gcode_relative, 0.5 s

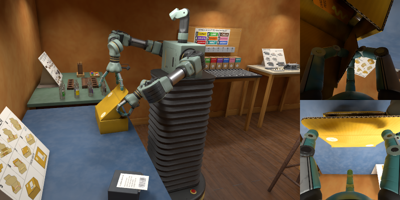R 474 -32 259, 7 0 -100, 51 86 4, 142, tips 0 -82 147, 71 41 147, -71 41 147. L 475 106 125, 76 0 -65, -58 47 -67, 1, tips 0 8 129, 9 -6 131, -5 -1 128. Base. Camera 722 1279 660, -34 -87 -35, -94 34 5

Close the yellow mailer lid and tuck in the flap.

T1 G91 G1 X-9.3 Y-2.4 Z-15.8 A-0.1 B0.0 C1.5 S142.1
T2 G91 G1 X-0.4 Y2.6 Z0.0 A0.0 B0.0 C0.0 S3.7
T2 M100 (thumb) 0.0 15.7 9.2
T2 M100 (index) 22.5 -16.0 24.0
T2 M100 (middle) -19.4 -9.1 17.3
